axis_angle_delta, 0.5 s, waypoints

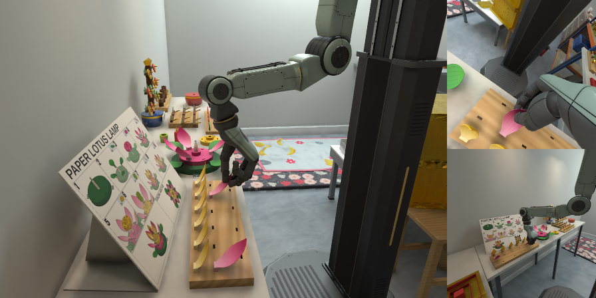R 393 62 80, 33 -5 -94, -93 12 -34, 0, tips 19 46 149, 30 65 149, 8 63 150, -14 48 79. Base. Camera 572 877 517, -18 -91 -38, -98 20 0

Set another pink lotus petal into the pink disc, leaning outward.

position: -0.2 -0.2 2.0; rotation: 0.02 0.03 -1.00 0.5; thumb: 0.1 0.8 -0.2; index: 0.0 -0.2 -0.1; middle: 0.0 -0.5 -0.2; ring: 0.0 0.1 -0.7
base: 0.0 0.0 0.0
